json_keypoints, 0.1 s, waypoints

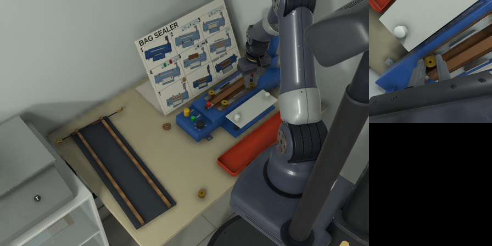R 409 -278 87, 0 -1 -100, 41 91 0, 24. Base. Camera -176 714 1185, 44 -47 -76, -73 -68 0
{"arm": {"points": [408.4, -277.1, 207.2, 399.5, -297.7, 87.3, 417.5, -257.8, 87.1]}, "base": [0.0, 0.0, 0.000]}

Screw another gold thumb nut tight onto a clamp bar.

{"arm": {"points": [407.9, -277.6, 207.1, 397.4, -302.3, 87.1, 419.2, -253.1, 87.1]}, "base": [0.3, -0.3, 0.000]}
